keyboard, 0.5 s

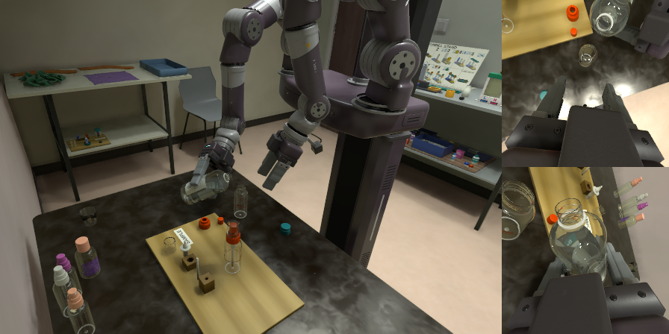R -108 463 713, -30 54 -79, -58 -76 -30, 62. L 59 419 708, -46 89 -7, -16 0 99, 62. Base. Camera 537, 2 48 88, 100 -4 0

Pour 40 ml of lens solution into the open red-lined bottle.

R> d17 r15 s2 i1 j3 x7
